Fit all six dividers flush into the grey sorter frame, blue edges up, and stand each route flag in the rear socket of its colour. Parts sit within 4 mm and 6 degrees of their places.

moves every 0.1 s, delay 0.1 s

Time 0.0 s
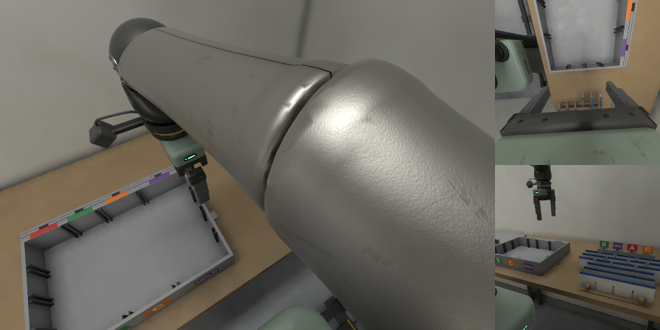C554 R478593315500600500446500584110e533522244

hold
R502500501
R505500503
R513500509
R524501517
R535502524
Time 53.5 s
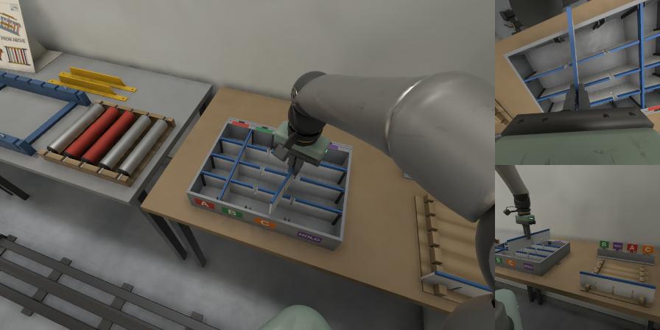C554 R532623340500600500414500551004e547527259

R465506518500487501500
R476507513500491501500
R486506507501495500500
R493504503
R498501501500499500500
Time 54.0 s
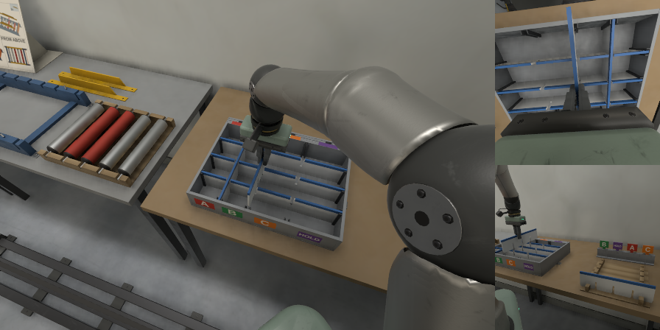C554 R515626349500600500406500533004e542533269

hold
hold
hold
R501501500
R501504500
R500507500
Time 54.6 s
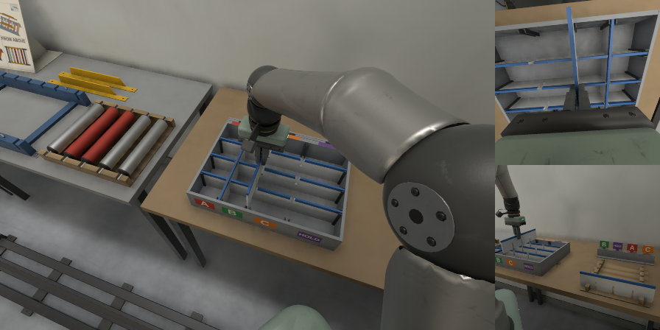C554 R515626349500600500405500532004e542533270

R500512500
R500516499
R500519500
R500520500
R500523500
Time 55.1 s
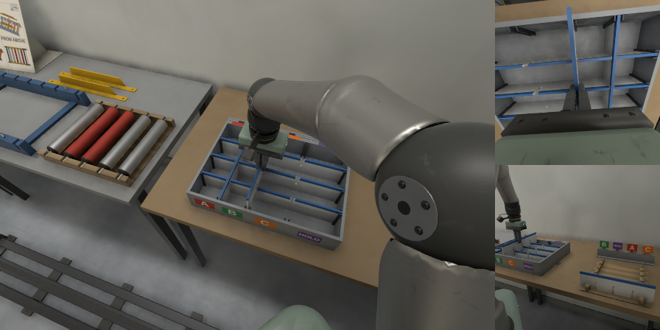C554 R515634349500600500405500532004e541535272

R500523500
R500519500
R500515500
R500510500
R500505500
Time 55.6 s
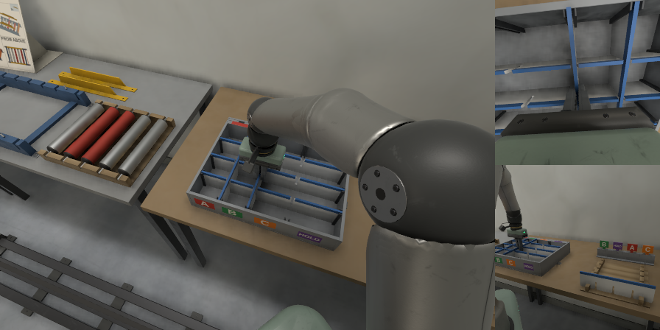C554 R515645349500600500405500532004e541539277

hold
hold
R500501500500500500524
R500500500
R500496499
R500488499
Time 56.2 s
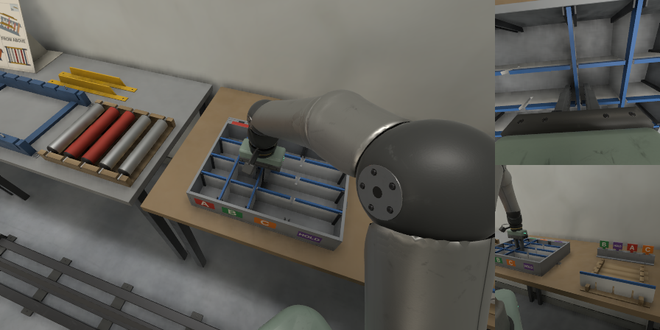C554 R515646349500600500405500532028e541539277

R502476499500501500500
R505469498500502500500
R514473491500506500500
R524482484500510500500
R535491478500514500500
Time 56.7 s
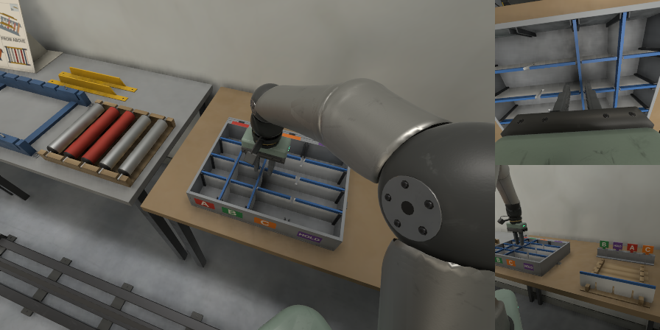C554 R518634347500600500407500537028e543534270

R542497474500516500500
R546500471500517500500
R547500470500518500500
R547500470499519500500
R547500470499519500500
